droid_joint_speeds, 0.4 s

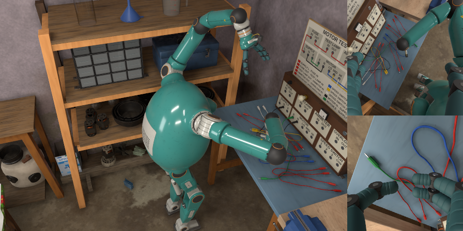R joints 73 83 -69 125 78 -89 27, 382 -334 102, 7 -23 -97, 84 55 -7, 19, tips 0 -19 129, 12 18 130, -12 18 130. L joints 159 31 -75 65 -46 85 -79, 284 -174 612, 26 -46 -85, -93 -34 -11, 126, tips 0 75 145, 12 -74 147, -12 -74 147. Torso joints 477. Base. Camera -531 -1139 1350, 29 70 -66, 92 -38 0

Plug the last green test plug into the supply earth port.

[-0.03, 0.11, 0.01, -0.14, 0.30, -0.07, 1.47, 0.85, 0.000, 0.000, 0.000, 0.000, 0.000, 0.000, 0.000, 0.000, 0.000, 0.01, 0.00, 0.00, 0.00, 0.00, 0.00, 0.00, 0.00, 0.000, 0.000, 0.000, 0.000, 0.000, 0.000, 0.000, 0.000, 0.000, -0.001, 0.000, 0.000, 0.000]
